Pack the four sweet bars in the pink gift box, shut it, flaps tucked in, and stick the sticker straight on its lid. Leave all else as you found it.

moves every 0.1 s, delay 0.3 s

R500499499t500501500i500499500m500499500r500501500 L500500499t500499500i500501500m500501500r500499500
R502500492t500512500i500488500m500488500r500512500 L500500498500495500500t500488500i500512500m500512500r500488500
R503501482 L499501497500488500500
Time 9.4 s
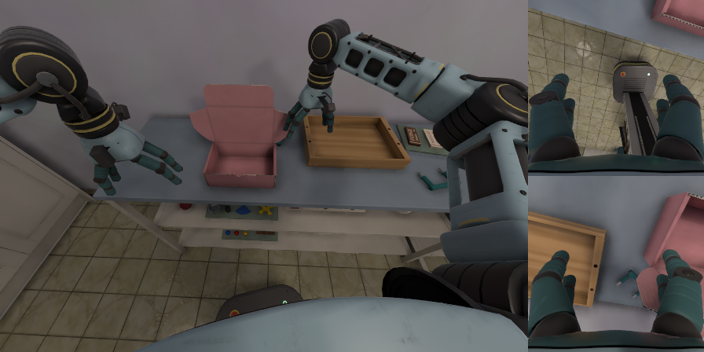C552 R533586362500600500402500479112t519434631i519566631m481566631r481434631e587543308 L435578306500600500598500521111t519566631i519434631m481434631r481566631e382535252

R506502467t500511500i500489500m500489500r500511500 L498502496500477500500t500489500i500511500m500511500r500489500
R509503453t500510499i500490499m500490499r500510499 L496504495500466500500t500489500i500511500m500511500r500489500
R511504441t500511500i500490500m500490500r500510500 L495505494500458500500t500489500i500511500m500511500r500489500
R513505435t500511500i500489500m500489500r500511500 L495506493500454500500t500489500i500511500m500511500r500489500
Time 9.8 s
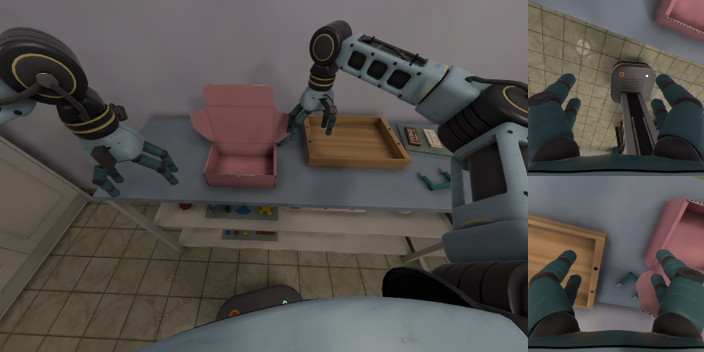C552 R534587359500600500402500479095t519445631i519556632m481556632r481444632e588543307 L434578306500600500596500529095t519555631i519444632m481444631r481556631e382535252

R513505434t500512500i500489500m500489500r500511500e533503471 L495506492500452500500t500489500i500511500m500511500r500489500e497498492
R512505437t500505500i500489500m500489500r500511500 L494506492500451500500t500496500i500510500m500510500r500490500
R510504446t500505500i500496500m500496500r500504500 L494506493500451501500t500496500i500504500m500504500r500496500
R507503459i500496500m500496500r500504500 L494506493500451501500t500497500i500504500m500504500r500496500
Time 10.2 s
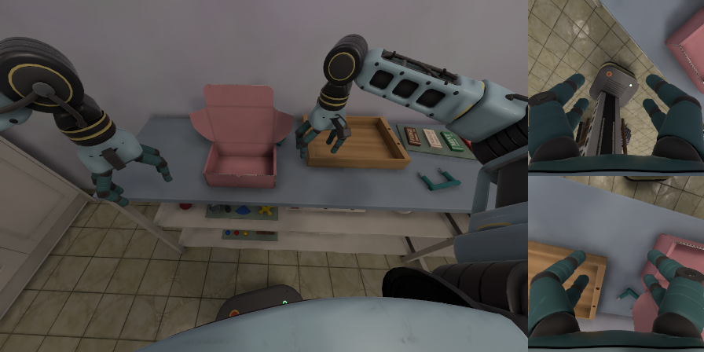C552 R538588340500600501402500479072t519457631i519545631m481545631r481455631e600545300 L433580304500600500570500571072t519543631i519455631m481455631r481545631e380536250

R504502474t500505499i500495499m500495499r500505499 L494506494500451500500t500495499i500505499m500505499r500495499
R502501487t500511499i500484498m500484498r500516498 L494506493500451500500t500487498i500519497m500519497r500481497
Rt500504499i500494499m500494499r500506499 L494507493500451500500t500495499i500508499m500508499r500492499
Rt500498500i500502500m500502500r500498500 L494507493500451500500t500502500i500498500m500498500r500502500e497500492
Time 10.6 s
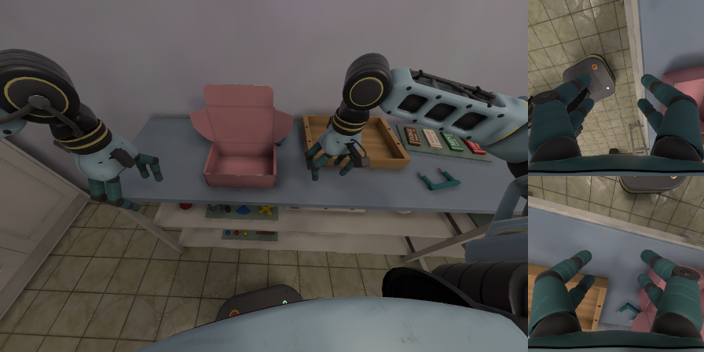C552 R541590323500600501402500479059t519463631i519538631m481538631r481462631e609546291 L431582302500600500519500598059t519538631i519462632m481462632r481538631e379536247

L495506493500451500500
L495506493500451500500t500505501
L494506493499451500500
L494506493500451500500
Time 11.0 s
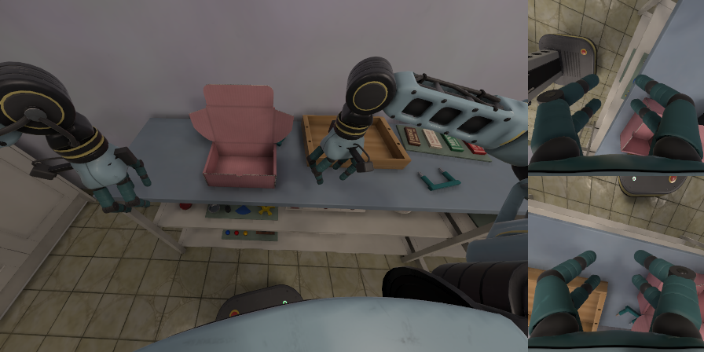C552 R541590321500600500402500479049t519467630i519532631m481532631r481468631e610546289 L429585300500600500461500592047t519533630i519470631m481470631r481531630e377537244

L494506493500451500500
L494506492500451500500
L495506493500452500500e498501492
L495506493500454500500e498500492
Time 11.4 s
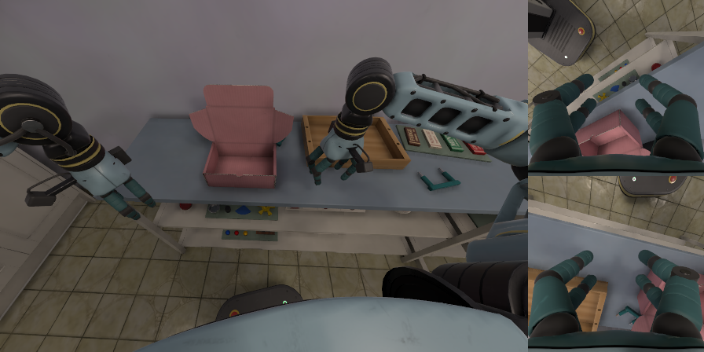C552 R541590321500600500402500479055t519465631i519535631m481535631r481465631e610546289 L427587298500600500416500555055t519536631i519465631m481465631r481535631e376538241

L496504494500461500500
L497503495500470500500
L498502497499481500500
L499501498
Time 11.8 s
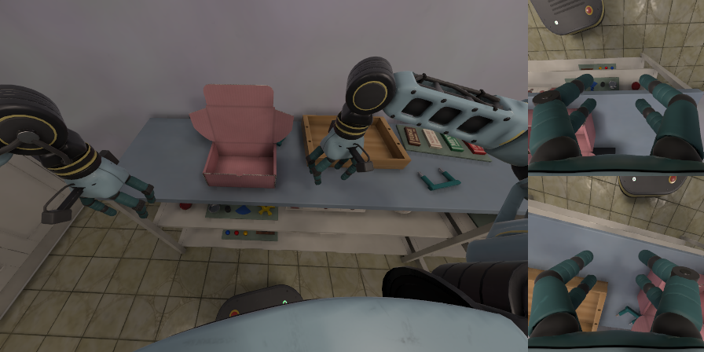C552 R541590321500600500402500479055t519465631i519535631m481535631r481465631e610546289 L425589296500600500400500501055t519536631i519465631m481465631r481535631e375538238

L500500499500497500500
hold
hold
hold
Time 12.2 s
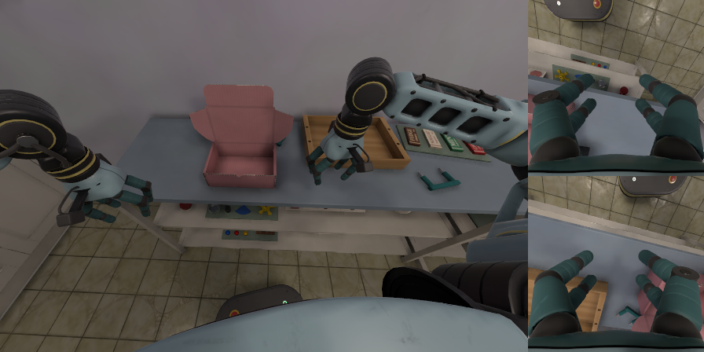C552 R541590321500600500402500479055t519465631i519535631m481535631r481465631e610546289 L424590295500600500402500479055t519536631i519465631m481465631r481535631e375539237

hold
hold
R500499498 L500499498
hold
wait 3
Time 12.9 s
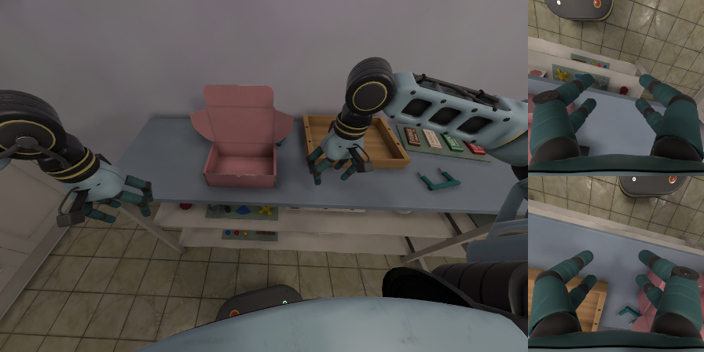C552 R541590321500600500402500479055t519465631i519535631m481535631r481465631e610546289 L424590295500600500402500479055t519536631i519465631m481465631r481535631e375539237

B500498500
B501493498
B502486497
B503479495
B503473494
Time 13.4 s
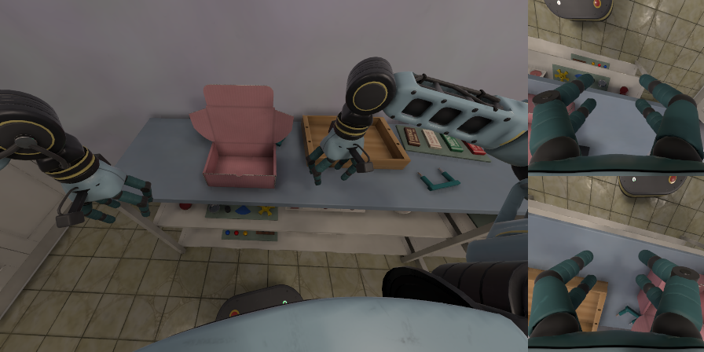C552 R541590320500600500402500479055t519465631i519535631m481535631r481465631e610546290 L424590295500600500402500479055t519536631i519465631m481465631r481535631e375539236

R503500499 B504466492
B505460491
B505454490
B506449489
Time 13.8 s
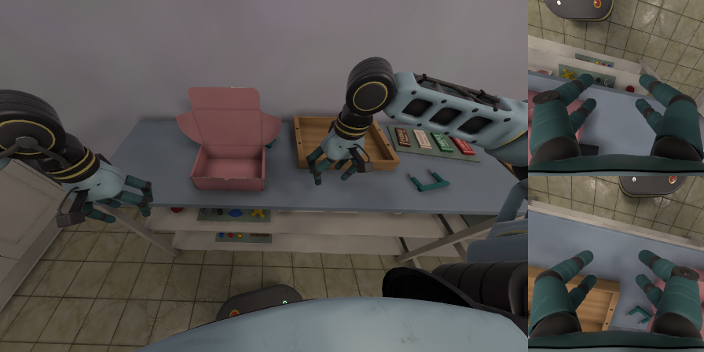C552 R541590320500600500402500479055t519465631i519535631m481535631r481465631e609546289 L424590295500600500402500479055t519536631i519465631m481465631r481535631e373539236

B506444487
B507440486
B507437486
B507434485
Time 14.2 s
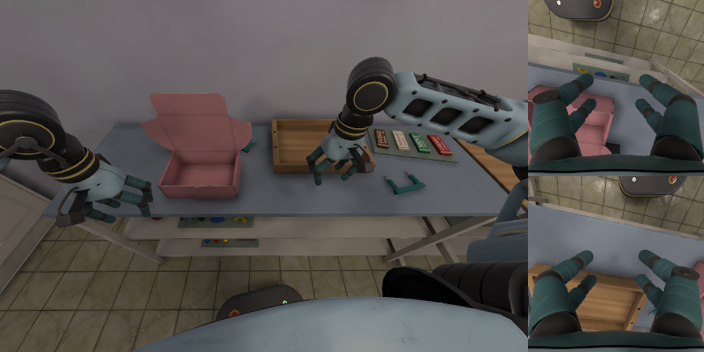C552 R541590320500600500402500479055t519465631i519535631m481535631r481465631e607546289 L424590295500600500402500479055t519536631i519465631m481465631r481535631e372539235

B507432484
B508430484
B508429484
B508428484
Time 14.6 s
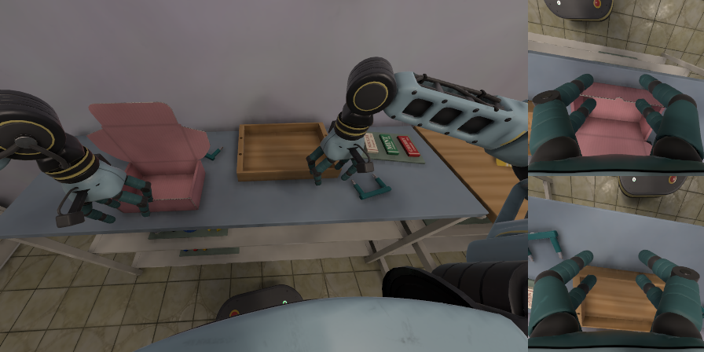C552 R541590320500600500402500479055t519465631i519535631m481535631r481465631e607546289 L424590295500600500402500479055t519536631i519465631m481465631r481535631e371539234

B508429484
B508430484
B508432485
B508435485
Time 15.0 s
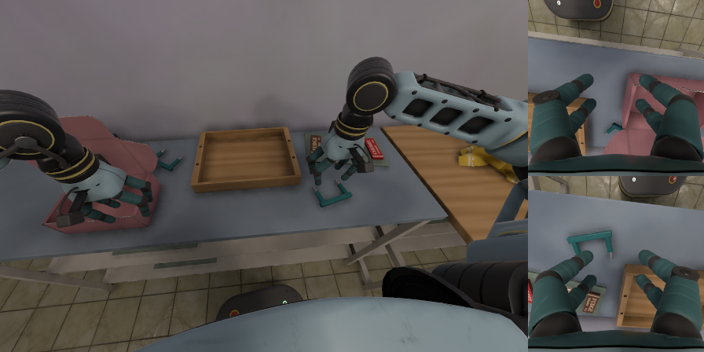C552 R541590320500600500402500479055t519465631i519535631m481535631r481465631e606546288 L424590295500600500402500479055t519536631i519465631m481465631r481535631e371539234

B507438486
B506441487
B506445488
B506451489
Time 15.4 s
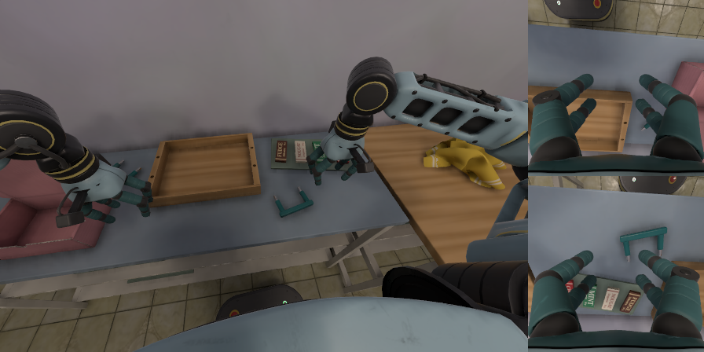C552 R541590320500600500402500479055t519465631i519535631m481535631r481465631e606546289 L424590295500600500402500479055t519536631i519465631m481465631r481535631e371539234

B505456490
B504462491
B504468492
B503475494
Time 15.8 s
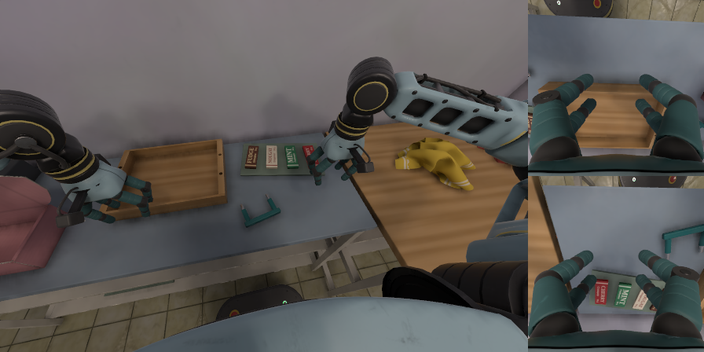C552 R541590320500600500402500479055t519465631i519535631m481535631r481465631e607546289 L424590295500600500402500479055t519536631i519465631m481465631r481535631e372539235

B502481496
B502488498
B501495499
hold
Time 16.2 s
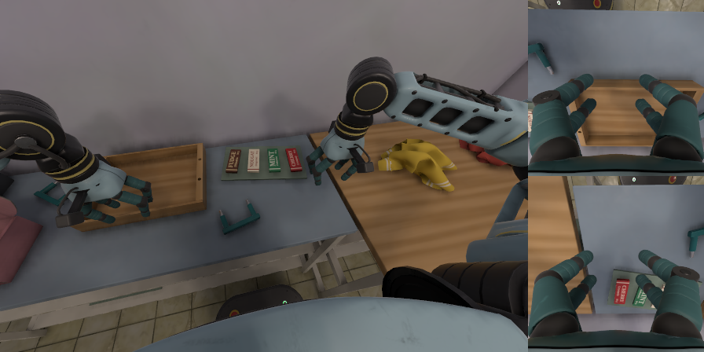C552 R541590320500600500402500479055t519465631i519535631m481535631r481465631e608546289 L424590295500600500402500479055t519536631i519465631m481465631r481535631e373539236

hold
hold
hold
hold
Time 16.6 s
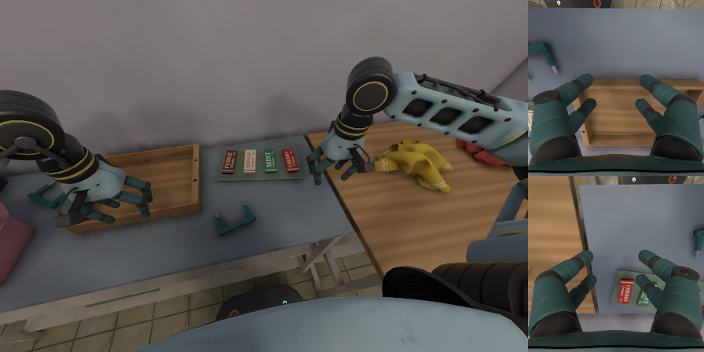C552 R541590320500600500402500479055t519465631i519535631m481535631r481465631e610546289 L424590295500600500402500479055t519536631i519465631m481465631r481535631e375539236

hold
hold
R492503508500501500500
R483508519500502500500
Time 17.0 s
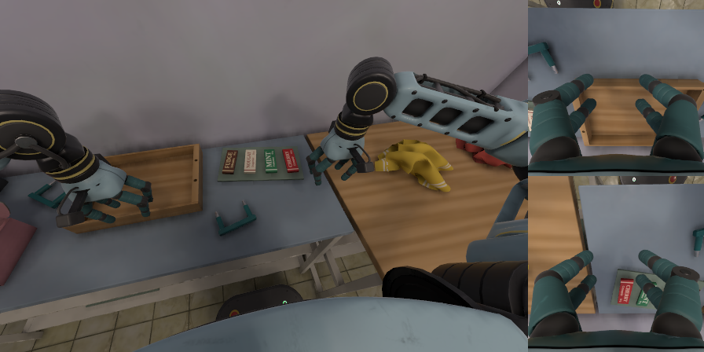C552 R541590320500600500402500479055t519465631i519535631m481535631r481465631e610546289 L424590295500600500402500479055t519536631i519465631m481465631r481535631e375539236

R472514532500503500500
R464518541500504500500
R459519547501505500500
R457520549501505500500
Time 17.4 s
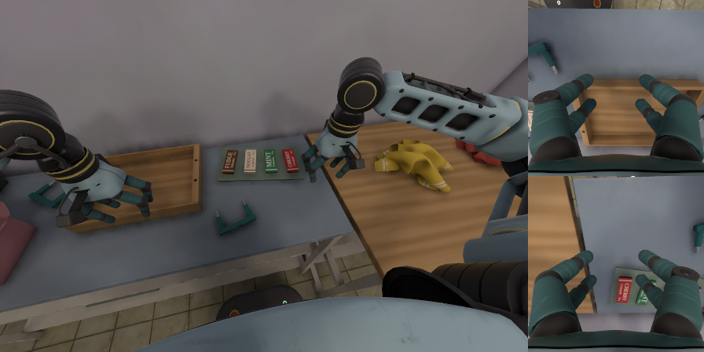C552 R538591324500600499402500481055t519465631i519535631m481535631r481465631e608546292 L424590295500600500402500479055t519536631i519465631m481465631r481535631e375539237

R456521549502505501500e448503532
R456521549502505501500
R457520549502505501500
R460519546502505501500
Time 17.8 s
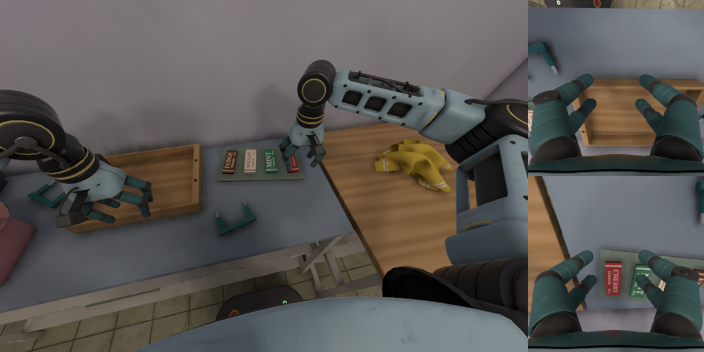C552 R524598340501600498401500486055t519465631i519535631m481535631r481465631e594548304 L424590295500600500402500479055t519536631i519465631m481465631r481535631e375539236

R467516538502504500500
R475512528
R485507516
R493502507502501501500
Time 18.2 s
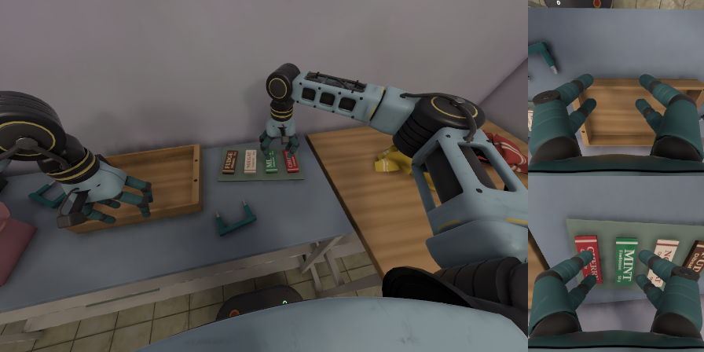C552 R510606357500600498400500492055t519465631i519535631m481535631r481465631e575550313 L424590295500600500402500479055t519536631i519465631m481465631r481535631e375539236

hold
hold
hold
hold
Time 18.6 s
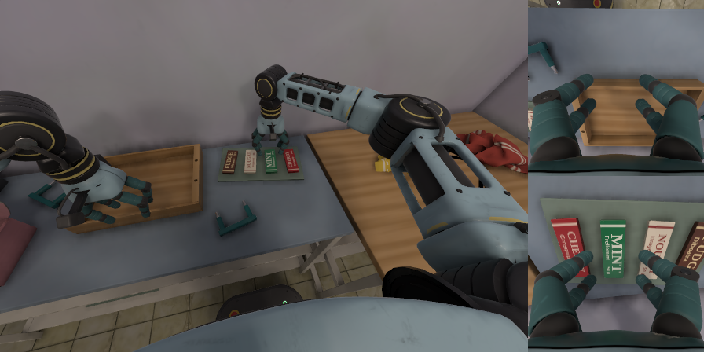C552 R504608362501600499400500493055t519465631i519535631m481535631r481465631e564552315 L424590295500600500402500479055t519536631i519465631m481465631r481535631e375539236

R501511499
R502521498
R502528497
R502527498
R501524498e498508500
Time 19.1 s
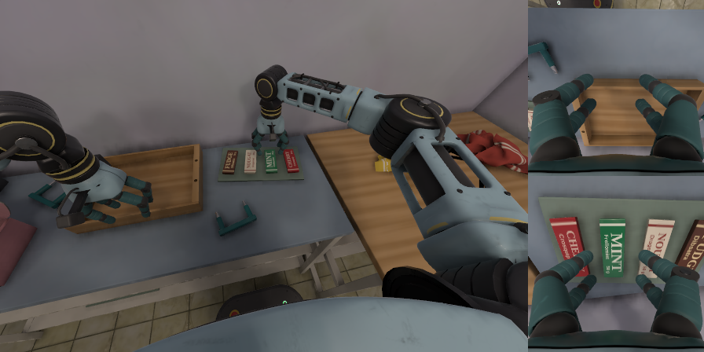C552 R504609363500600500400500494055t519465631i519535631m481535631r481465631e564552315 L424590295500600500402500479055t519536631i519465631m481465631r481535631e375539236

R501520499
R501517499
R501514499
R501510499
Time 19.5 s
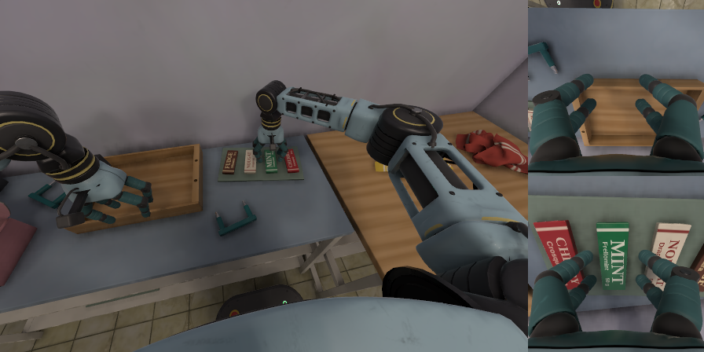C552 R505618362500600499400500494055t519465631i519535631m481535631r481465631e564556315 L424590295500600500402500479055t519536631i519465631m481465631r481535631e375539236

hold
Ri500499500m500500501r500501500
R501502499500501500500
hold
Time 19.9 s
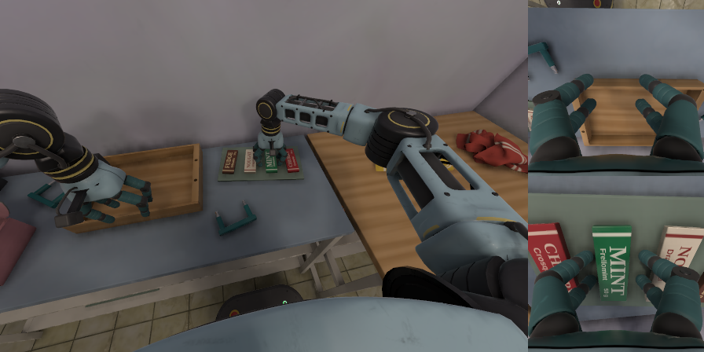C552 R505623362500600500400500494055t519465631i519535631m481535631r481464631e564557315 L424590295500600500402500479055t519536631i519465631m481465631r481535631e375539236

Rr500501501
hold
Rt500512500i500488500m500488500r500512500 Lt500499500
Rr500512500
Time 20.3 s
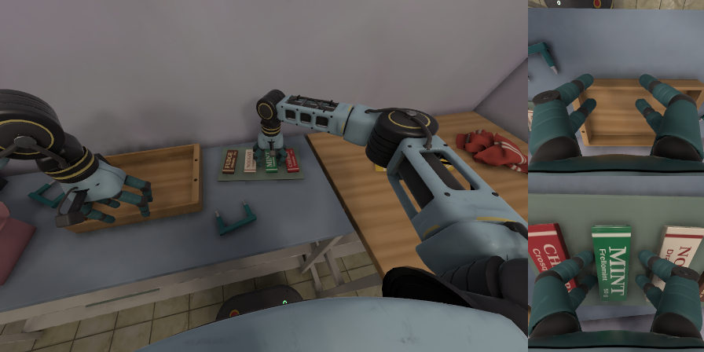C552 R504623362500600500400500494055t519464631i519535631m481535631r481464631e564557315 L424590295500600500402500479055t519536631i519465631m481465631r481535631e375539236

hold
Rt500501500i500496499m500494499r500505499
Rt500505499i500490498m500489498r500509498
Rt500509497i500483495m500484496r500515496
R501497499 L504501505
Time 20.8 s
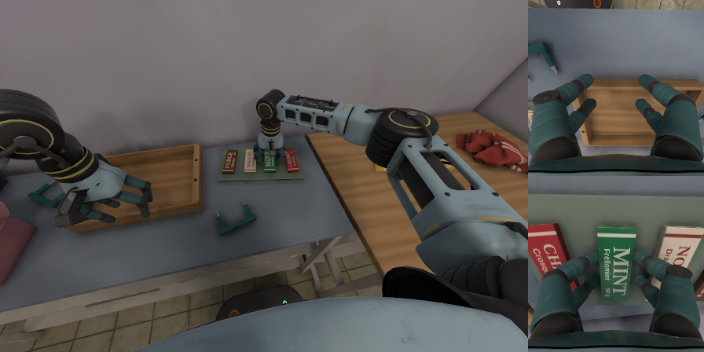C552 R504623363500600500400500494039t519473631i519528631m481532632r481470632e564557315 L424590295500600500402500479054t519535631i519465631m481465631r481535631e375539237

R502486499t500509497i500482495m500490497 L511503513500502500500
R502471499i500483495r500512497 L519506525500503500500
R502458499 L527509537500505500500
R505452494500499500500 L533512545501506500500
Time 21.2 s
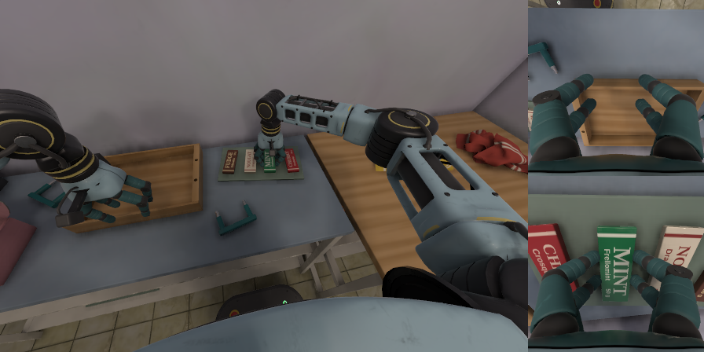C552 R504623362500600500400500495037t519474630i519527631m481526631r481473631e564557315 L424590295500600500402500479054t519535631i519465631m481465631r481535631e375539237

R511450487500498500500e516476497 L536513549501506500500
R522456475500497500500 L537514551501506500500e535495554
R533466462500496500500 L537513551501506500500
R541475453499495500500 L537513551502506500500
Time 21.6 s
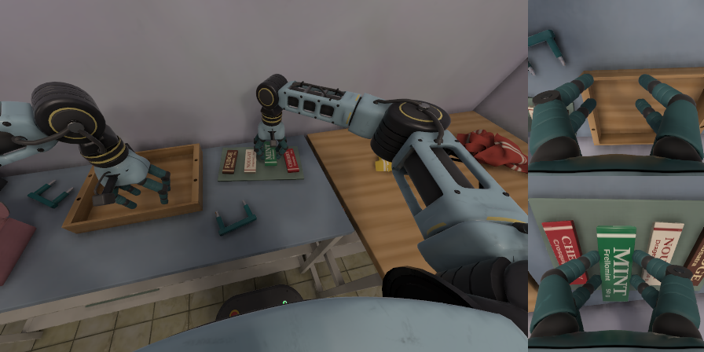C552 R505611362500600500400500494037t519474630i519527631m481526630r481473631e566553315 L432593306500600499401500484054t519535631i519465631m481465631r481535631e381536250

R545480448499495499500 L537514551502506500500
R546482446498495499500 L537514552502506500500
R546483446498495499500 L537514552502507499500
R545484448498495499500 L536513551502507499500
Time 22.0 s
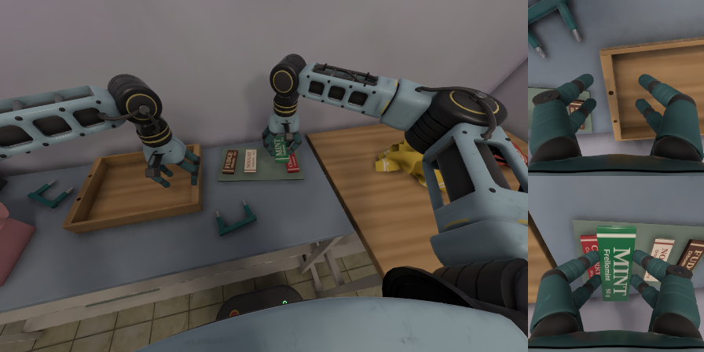C552 R514598351499600501401499490037t519474630i519527631m481526630r481473631e581546311 L444598324499600498400499491054t519535631i519465631m481465631r481536631e393535268

R542485450498495499500 L535513549502506499500
R536487457498495499500 L531512543502505500500
R528490466 L524510534502504500500
R518493477499498500500 L515506522
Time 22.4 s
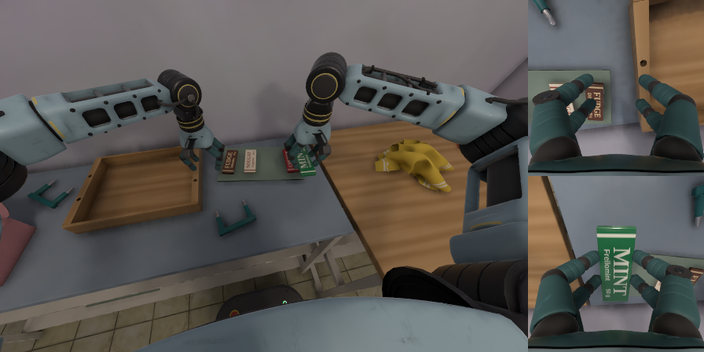C552 R530592333500600501401500484037t519474630i519527631m481526630r481473631e599546300 L456603342500600498400500499054t519535631i519465631m481465631r481536631e410539282

L507503512
R502498494 L502501504502501500500
hold
R499499498499499499500 L499499499
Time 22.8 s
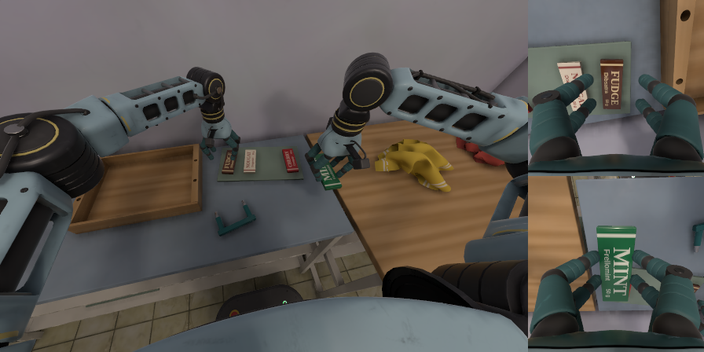C552 R540589321500600501402500480037t519474630i519527631m481526630r481473631e609546290 L465606355500600498400500504054t519535631i519465631m481465631r481536631e428545289

hold
hold
hold
hold
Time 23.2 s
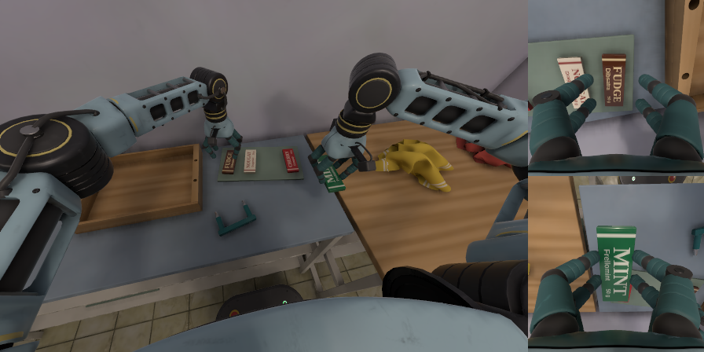C552 R541588320500600500402500479037t519474630i519527631m481526630r481473631e610547289 L466607357500600500400500505054t519535631i519465631m481465631r481535631e429545289

hold
R499499499 L498499498
hold
hold
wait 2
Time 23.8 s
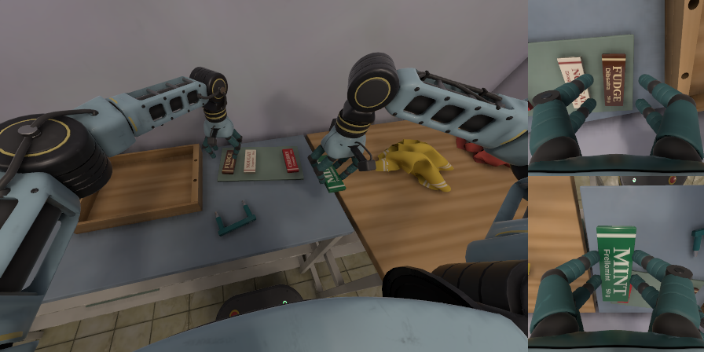C552 R541588320500600500402500479037t519474630i519527631m481526630r481473631e610546289 L466607357500600500400500505054t519535631i519465631m481465631r481535631e429545289

L501510501
L501521502
L501528503
L501529503
L501525501
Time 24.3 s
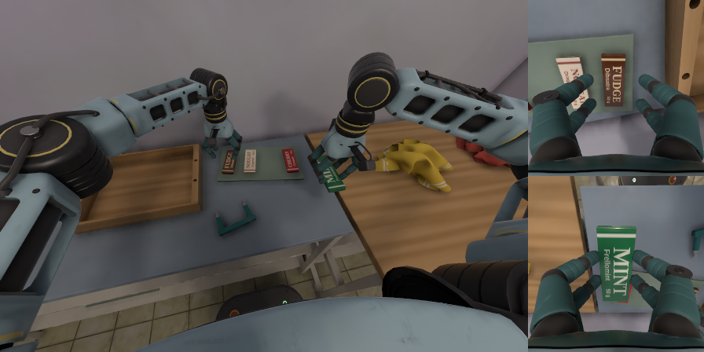C552 R541588320500600500402500479037t519474630i519527631m481526630r481473631e610546289 L466607357500600500400500505054t519535631i519465631m481465631r481535631e429545289

L500521500
L499517499
L499515499
hold
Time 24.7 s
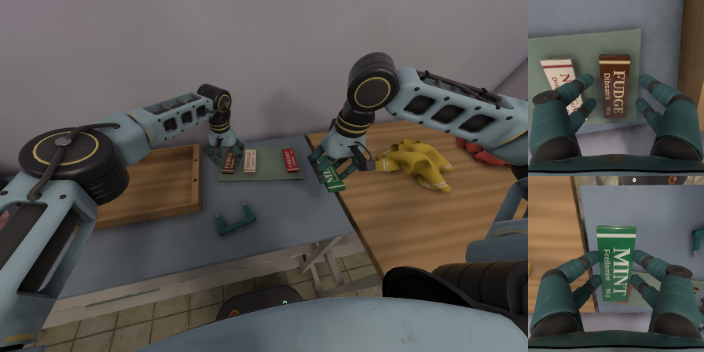C552 R541588320500600500402500479037t519474630i519527631m481526630r481473631e610546289 L466618358500600500400500505054t519535631i519465631m481465631r481535631e432551290

L499504498
hold
L499500498
hold
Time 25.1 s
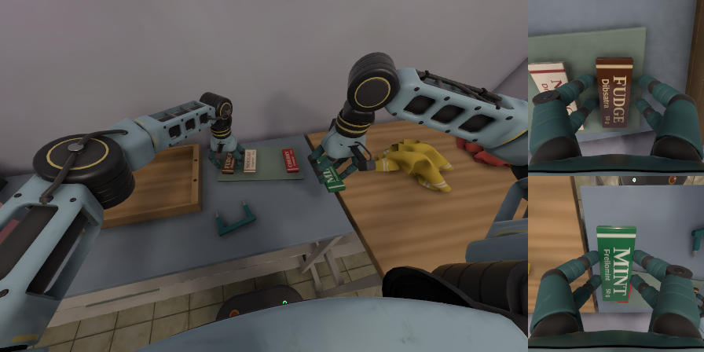C552 R541588320500600500402500479037t519474630i519527631m481526630r481473631e610546289 L466623358500600500400500505054t519535631i519465631m481465631r481536631e433554290

hold
Lt500488500i500512500m500512500r500488500
hold
Lt500495500i500505500m500505500r500495500
Lt500495499i500508499m500508499r500492499
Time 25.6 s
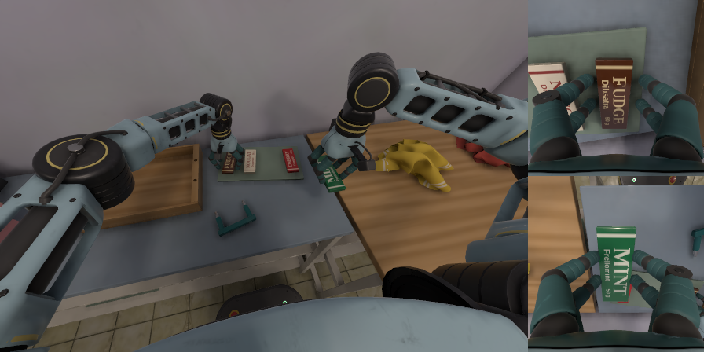C552 R541588320500600500402500479037t519474630i519527631m481526630r481473631e610546289 L466623358500600500400500505054t519535631i519465631m481465631r481535631e433554290

Lt500493497i500511497m500511497r500489497
Lt500491498i500513497m500513497r500487497
L499493499t500490497i500515496m500515496r500486496
L499481499i500516496m500516496r500485496
L499467498t500489497i500517495m500517495r500484495
L499455496i500518495m500518495r500484496
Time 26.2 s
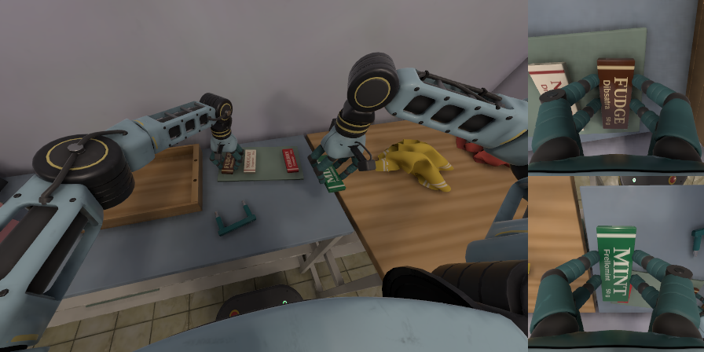C552 R541588320500600500402500479037t519474630i519527631m481526630r481473631e610546289 L466623358500600500400500505037t519526631i519473631m481473631r481527631e433554290

L494451489500499500500
L485452477500497500500
L474461462500495500500
L465471449500494499500
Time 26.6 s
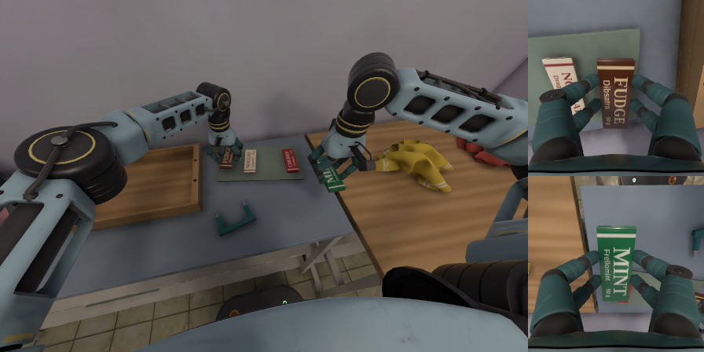C552 R541588320500600500402500479037t519474630i519527631m481526630r481473631e610546289 L466614358500600500400500505036t519526630i519473631m481473631r481526631e432549290

L459480440499493499500e434478466
L458485437498493500500
L458487436498493500500
L458487436498493500500
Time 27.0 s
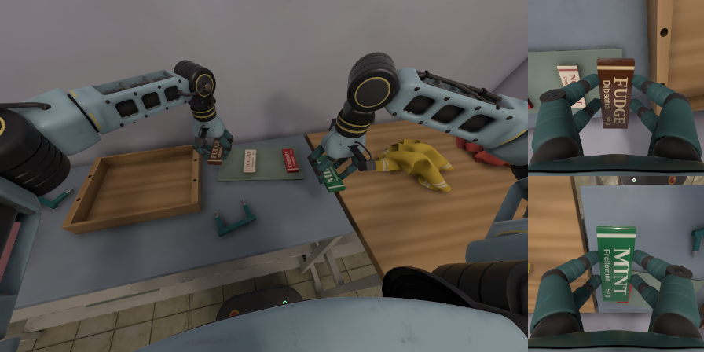C552 R541588320500600500402500479037t519474630i519527631m481526630r481473631e610546289 L459600348499600502400499500036t519526630i519473631m481473631r481526631e415539284

L457487436498493500500
L457487436498493500500
L459488437498493500500
L461488440498493500500
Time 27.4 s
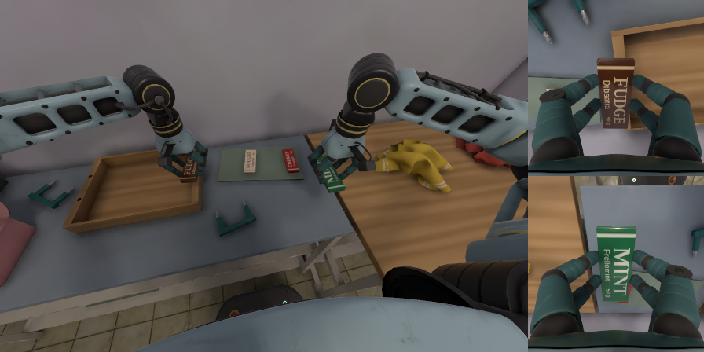C552 R541589320500600500402500479037t519474630i519527631m481526630r481473631e610547289 L445595327500600502400500492036t519526630i519473631m481473631r481526631e394534269

Ri500482494m500491498 L466490448498494500500
L474492460498495500500
L483495473
Rt500509498i500484495
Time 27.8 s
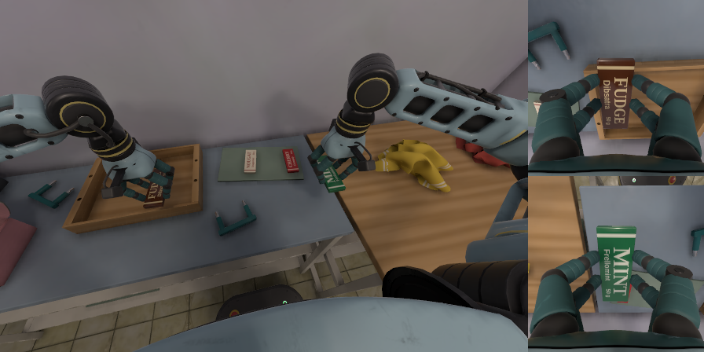C552 R541589320500600500402500479037t519474630i519527631m481526630r481473631e610547290 L431591306500600502401500484036t519526630i519473631m481473631r481526631e379536248

hold
hold
hold
hold
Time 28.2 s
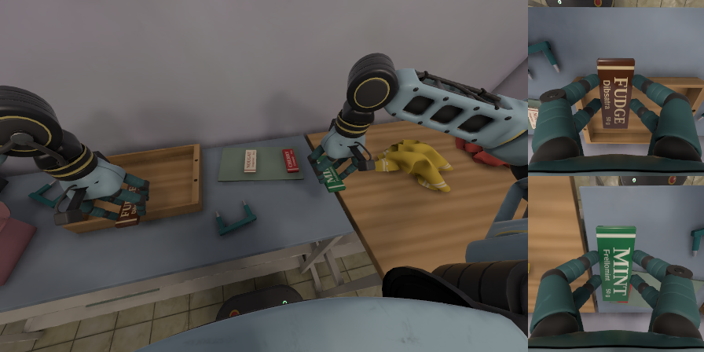C552 R541589320500600500402500479037t518474630i519526630m481526630r481473631e610547290 L424589295500600501402500479036t519526630i519473631m481473631r481526631e375539236

hold
Ri500483494
hold
hold
B500501500
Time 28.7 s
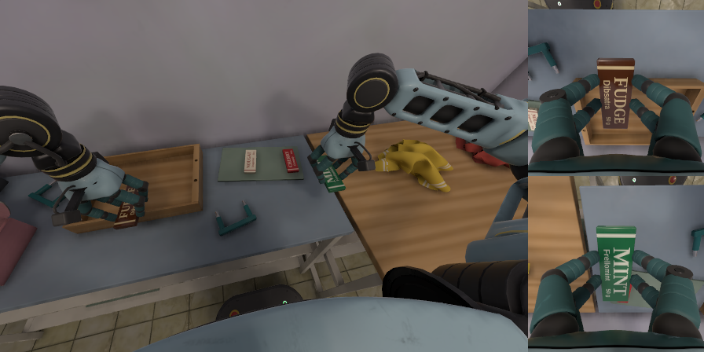C552 R541589320500600500402500479037t518474630i519527630m481526630r481473631e610547290 L424589295500600500402500479036t519526630i519473631m481473631r481526631e375539236

B499506500
B498512500
B497519500
B496525500
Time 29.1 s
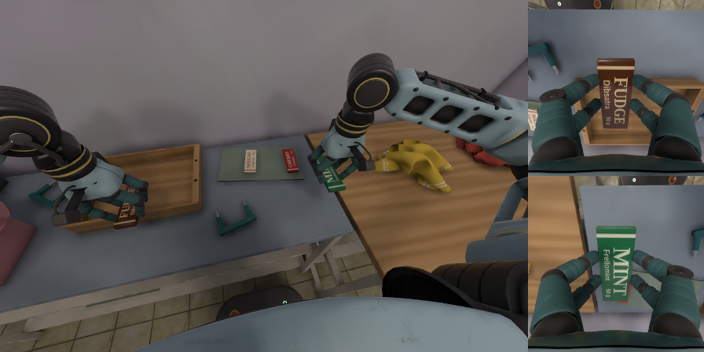C552 R541589320500600500402500479037t518474630i519526630m481526630r481473631e610547290 L424589295500600500402500479036t519526630i519473631m481473631r481526631e375539236

B495532499
B494537499
B494542499
Lt500490498 B493548500
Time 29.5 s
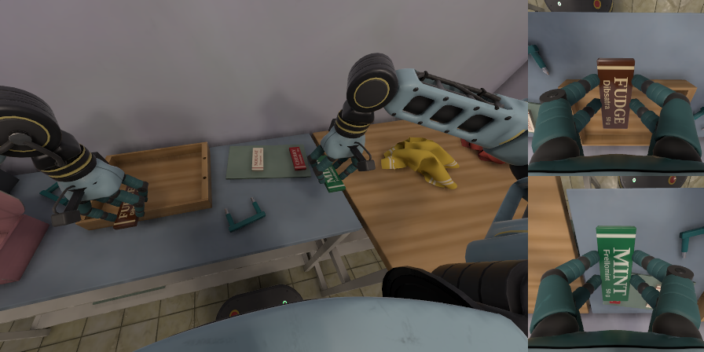C552 R541589320500600500402500479037t518474630i519526630m481526630r481473631e611546290 L424589295500600500402500479036t519526630i519473631m481473631r481526631e376539237

B492553500
B491557499
B491560499
B490563499
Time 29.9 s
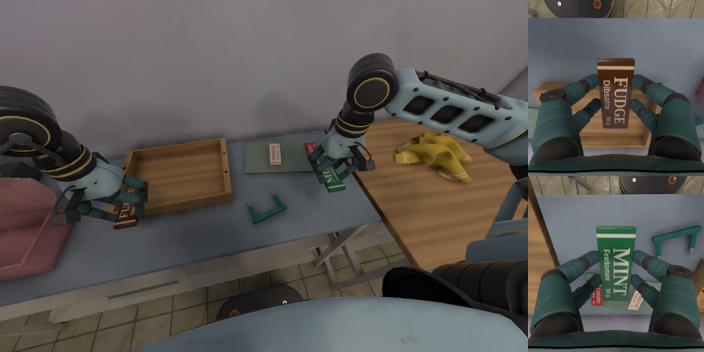C552 R541589320500600500402500479037t518474630i519526630m481526630r481473631e609547290 L424588295500600500402500479036t519526630i519473631m481473631r481526631e374539236

B490566499
B489569499
B489571499
B489572499
